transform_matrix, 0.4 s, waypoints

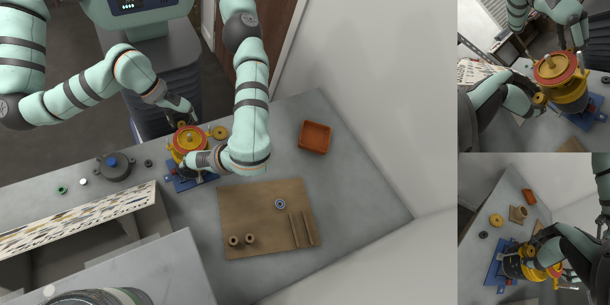R 427 -22 171, 17 -8 -98, 45 89 0, 25, tips 13 21 105, 20 58 106, 5 58 105. L 557 -20 171, -18 7 -98, 38 92 -1, 25, tips 12 -21 104, 20 -58 105, 5 -58 105. Base. Camera 803 -100 760, -38 25 -89, 40 91 8
right matrix: -0.878 0.449 0.169 0.427 0.441 0.894 -0.081 -0.022 -0.187 0.003 -0.982 0.171; gripper: 0.025; thumb: 0.013 0.021 0.105; index: 0.020 0.058 0.106; middle: 0.005 0.058 0.105
left matrix: -0.906 0.382 -0.179 0.557 0.377 0.924 0.066 -0.020 0.191 -0.008 -0.982 0.171; gripper: 0.025; thumb: 0.012 -0.021 0.104; index: 0.020 -0.058 0.105; middle: 0.005 -0.058 0.105
base: 0.000 0.000 0.000

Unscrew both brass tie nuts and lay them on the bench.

right matrix: -0.878 0.448 0.170 0.426 0.440 0.894 -0.082 -0.021 -0.189 0.003 -0.982 0.171; gripper: 0.004; thumb: 0.013 0.026 0.105; index: 0.020 0.051 0.106; middle: 0.005 0.053 0.105
left matrix: -0.907 0.382 -0.179 0.557 0.376 0.924 0.067 -0.020 0.191 -0.007 -0.982 0.171; gripper: 0.016; thumb: 0.012 -0.024 0.104; index: 0.020 -0.053 0.105; middle: 0.005 -0.054 0.105
